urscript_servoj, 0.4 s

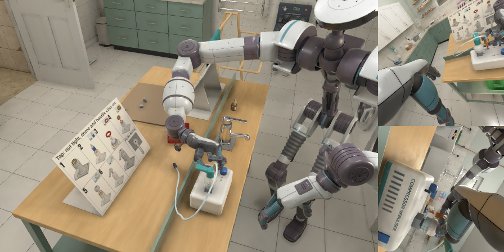R joints 102 56 -96 97 -5 50 -10, 713 -88 158, 56 81 -17, -82 57 3, 0, tips 24 43 133, 27 70 136, 9 55 79. L joints 97 57 -61 107 75 -68 13, 752 229 232, 0 0 -100, -83 56 0, 119, tips 22 14 152, 30 -130 154, 6 -130 154. Torso joints 447. Base. Camera 1320 396 985, -55 -56 -62, -72 70 0
servoj([1.7745, 0.9820, -1.6764, 1.6886, -0.0909, 0.8769, -0.1679]) # right
rq_move(255) # right
set_thumb([0.024, 0.043, 0.133]) # right
set_index([0.027, 0.070, 0.136]) # right
set_middle([0.009, 0.055, 0.079]) # right
servoj([1.6856, 0.9944, -1.0643, 1.8644, 1.3094, -1.1939, 0.2200]) # left
rq_move(0) # left
set_thumb([0.022, 0.014, 0.152]) # left
set_index([0.030, -0.130, 0.154]) # left
set_middle([0.006, -0.130, 0.154]) # left
set_torso([0.447])
set_base([0.000, 0.000, 0.0000])

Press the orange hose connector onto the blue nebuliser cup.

servoj([1.7348, 0.9787, -1.6574, 1.6773, -0.0730, 0.8880, -0.2148]) # right
rq_move(254) # right
set_thumb([0.027, 0.063, 0.123]) # right
set_index([0.031, 0.051, 0.122]) # right
set_base([0.000, 0.000, 0.0001])
